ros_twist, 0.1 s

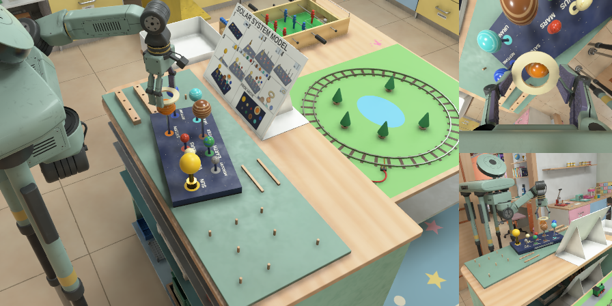R 589 74 191, 1 1 -100, -91 -41 -1, 82. Base. Camera -17 -914 1029, 48 55 -69, 75 -66 0

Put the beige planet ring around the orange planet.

twist: {linear: {x: -0.005, y: -0.005, z: -0.007}, angular: {x: 0.00, y: 0.00, z: 0.00}}
gripper: {position: 0.072}
cmd_vel: {linear: {x: 0.000, y: 0.000}, angular: {z: 0.00}}
